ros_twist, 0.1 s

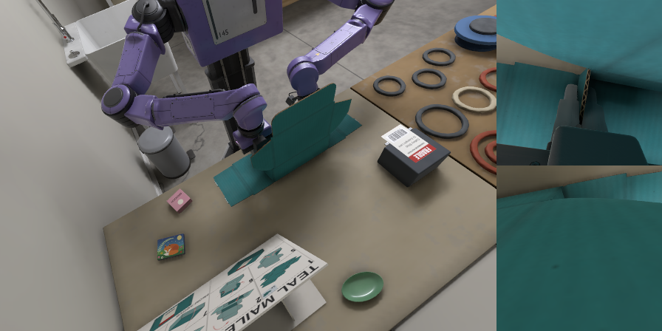R 490 -154 72, -1 0 -100, 8 -100 0, 0. L 512 67 34, 52 4 -86, 9 -100 0, 7. Base. Camera 890 -285 653, -55 13 -83, 45 88 -15

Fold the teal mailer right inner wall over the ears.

right_twist: {linear: {x: 0.000, y: 0.000, z: 0.000}, angular: {x: 0.00, y: 0.00, z: 0.00}}
right_gripper: {position: 0.000}
left_twist: {linear: {x: 0.000, y: 0.000, z: 0.000}, angular: {x: 0.00, y: 0.00, z: 0.00}}
left_gripper: {position: 0.000}
cmd_vel: {linear: {x: 0.000, y: 0.000}, angular: {z: 0.00}}
